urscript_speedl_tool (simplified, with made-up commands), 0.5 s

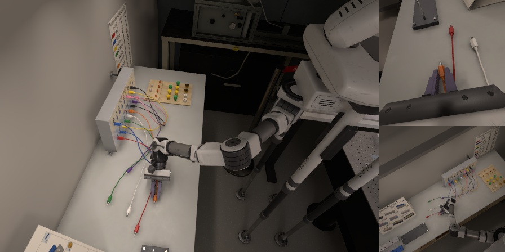R -68 938 430, -4 70 -71, -100 0 6, 15. Base. Camera 1760, 6 74 67, 100 -9 0

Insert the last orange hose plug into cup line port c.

speedl(in_tool([-0.014, 0.051, -0.181, -0.37, 0.01, 0.37]), a=5)
rq_move(255)
set_base([0.000, 0.000, 0.000])
